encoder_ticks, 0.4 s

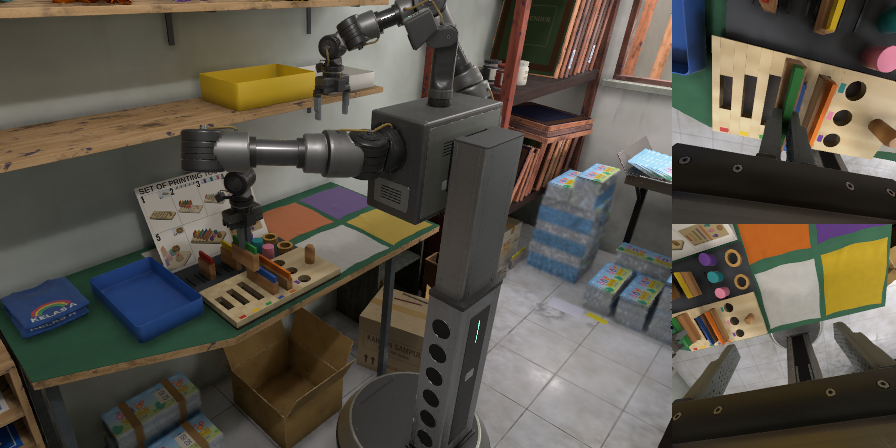R joints 153 -8 -134 96 -26 57 -158, 457 6 490, 0 0 -100, 0 -100 0, 110. L joints 102 62 -120 121 -71 -5 -31, 407 406 169, 0 0 -100, 2 -100 0, 7. Torso joints 821. Base. Camera -699 1100 895, 64 -62 -46, -69 -72 2
3790,1957,520,3135,1753,2698,255,110,3208,2751,688,3427,1244,1991,1690,7,821,0,0,2048

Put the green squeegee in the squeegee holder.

3789,1957,519,3135,1753,2697,254,110,3167,2815,673,3472,1263,1929,1665,0,821,0,0,2048
